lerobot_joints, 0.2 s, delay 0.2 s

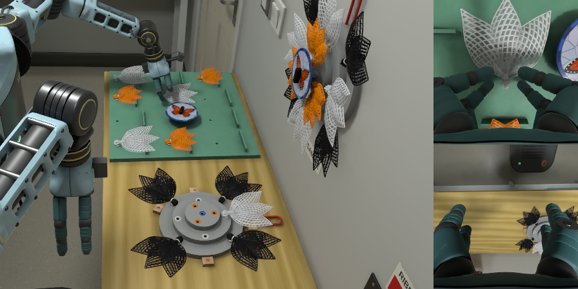R joints 2 98 38 143 -52 105 151, 249 -261 301, 0 0 -100, 0 100 0, 112, tips 19 -66 131, 19 66 131, -19 66 131, -19 -66 131. L joints 94 83 -117 83 -86 49 -90, 479 538 32, 31 0 -95, 1 -100 0, 28, tips 19 22 109, 19 -22 109, -19 -27 131, -19 27 131. Torso joints 691. Base. Camera 323 -842 926, 20 76 -62, 98 -16 11
{"right_j1.pos": 2.5, "right_j2.pos": 98.2, "right_j3.pos": 37.7, "right_j4.pos": 143.4, "right_j5.pos": -51.7, "right_j6.pos": 105.4, "right_j7.pos": 151.5, "right_grip.pos": 100, "right_thumb_x.pos": 18.6, "right_thumb_y.pos": -65.9, "right_thumb_z.pos": 131.2, "right_index_x.pos": 18.6, "right_index_y.pos": 65.7, "right_index_z.pos": 131.2, "right_middle_x.pos": -18.6, "right_middle_y.pos": 65.7, "right_middle_z.pos": 131.2, "right_ring_x.pos": -18.6, "right_ring_y.pos": -65.7, "right_ring_z.pos": 131.2, "left_j1.pos": 93.9, "left_j2.pos": 83.2, "left_j3.pos": -116.7, "left_j4.pos": 83.1, "left_j5.pos": -86.4, "left_j6.pos": 49.3, "left_j7.pos": -90.3, "left_grip.pos": 25, "left_thumb_x.pos": 18.6, "left_thumb_y.pos": 22.1, "left_thumb_z.pos": 109.2, "left_index_x.pos": 18.6, "left_index_y.pos": -21.7, "left_index_z.pos": 109.0, "left_middle_x.pos": -18.6, "left_middle_y.pos": -27.1, "left_middle_z.pos": 130.7, "left_ring_x.pos": -18.6, "left_ring_y.pos": 26.9, "left_ring_z.pos": 131.0, "t1.pos": 691.5, "forward.pos": 0.0, "left.pos": 0.0, "turn_left.pos": 0.0}

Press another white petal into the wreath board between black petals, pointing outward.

{"right_j1.pos": 2.5, "right_j2.pos": 98.2, "right_j3.pos": 37.7, "right_j4.pos": 143.4, "right_j5.pos": -51.6, "right_j6.pos": 105.4, "right_j7.pos": 151.5, "right_grip.pos": 100, "right_thumb_x.pos": 18.6, "right_thumb_y.pos": -65.8, "right_thumb_z.pos": 131.2, "right_index_x.pos": 18.6, "right_index_y.pos": 65.7, "right_index_z.pos": 131.2, "right_middle_x.pos": -18.6, "right_middle_y.pos": 65.7, "right_middle_z.pos": 131.2, "right_ring_x.pos": -18.6, "right_ring_y.pos": -65.7, "right_ring_z.pos": 131.2, "left_j1.pos": 92.9, "left_j2.pos": 82.4, "left_j3.pos": -117.1, "left_j4.pos": 82.4, "left_j5.pos": -86.0, "left_j6.pos": 48.0, "left_j7.pos": -90.2, "left_grip.pos": 25, "left_thumb_x.pos": 18.6, "left_thumb_y.pos": 21.9, "left_thumb_z.pos": 108.7, "left_index_x.pos": 18.6, "left_index_y.pos": -21.2, "left_index_z.pos": 108.5, "left_middle_x.pos": -18.6, "left_middle_y.pos": -27.0, "left_middle_z.pos": 130.7, "left_ring_x.pos": -18.6, "left_ring_y.pos": 26.8, "left_ring_z.pos": 131.1, "t1.pos": 691.5, "forward.pos": -0.1, "left.pos": 0.0, "turn_left.pos": 0.0}
